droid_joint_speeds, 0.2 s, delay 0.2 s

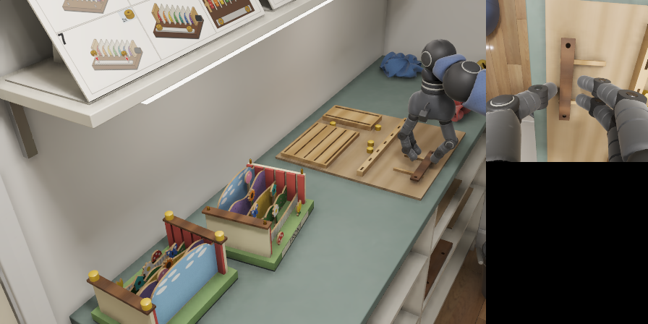R joints 1 14 59 96 20 -109 -32, 341 -848 878, 1 -1 -100, 69 -72 1, 28, tips 0 -26 177, 15 24 178, -15 25 178. Torso joints 944. Base. Camera 970 212 1595, -12 -84 -52, -98 19 -7

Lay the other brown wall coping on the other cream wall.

[0.00, 0.00, 0.00, 0.00, 0.00, 0.00, 0.00, 0.81, 0.000, 0.000, 0.000, 0.000, 0.000, 0.000, 0.000, 0.000, 0.000, 0.000, 0.000, 0.000, 0.00]
